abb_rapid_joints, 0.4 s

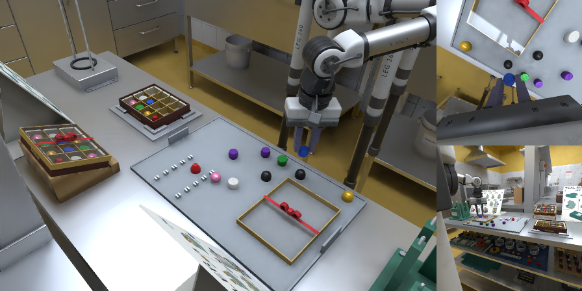R joints -84 106 95 125 80 77 99, 606 144 93, 0 0 -100, 66 -75 0, 25. Torso joints 615. Camera 1209 397 604, -59 -50 -63, -66 75 1
MoveAbsJ [-83.7,105.9,94.8,125.2,79.6,77.3,99.0], vmax, fine, tool0;
g_MoveTo 24.5;
Set_torso [614.7];

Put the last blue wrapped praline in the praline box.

MoveAbsJ [-69.4,106.7,94.6,127.5,79.2,76.5,82.5], vmax, fine, tool0;
g_MoveTo 22.2;
